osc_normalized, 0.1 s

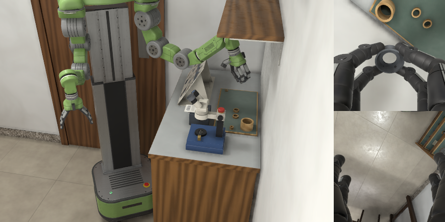R 372 -268 125, 0 0 -100, 0 100 0, 126, tips 18 -74 147, 18 74 147, -18 74 147, -18 -74 147. L 479 597 287, 15 32 -94, -98 -10 -19, 14, tips 19 15 145, 18 -15 145, -18 -14 145, -18 14 145. Base. Camera 1943 -255 1155, -81 24 -54, 29 96 -1

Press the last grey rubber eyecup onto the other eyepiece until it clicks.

[0.000, 0.000, 0.000, 0.000, 0.000, 0.000, -1.00, 0.000, 0.000, 0.000, 0.000, 0.000, 0.000, 0.000, 0.000, 0.000, 0.000, 0.000, 0.000, 0.033, -0.135, 0.066, 0.032, -0.052, 0.091, 1.00, 0.000, 0.000, 0.000, 0.000, 0.000, 0.000, 0.000, 0.000, 0.000, 0.000, 0.000, 0.000, 0.000, 0.000, 0.000]
